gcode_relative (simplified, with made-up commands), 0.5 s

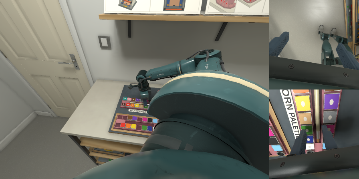R 321 -483 57, -11 -6 -99, 64 -76 -2, 35. L 347 350 357, 0 0 -100, 0 -100 0, 110. Base. Head -52 41. Camera 81 -66 589, 47 -59 -66, -78 -62 0

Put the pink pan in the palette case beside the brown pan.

T1 G91 G1 X-8.8 Y-115.2 Z-0.5 A2.5 B-3.8 C5.5 S35.0
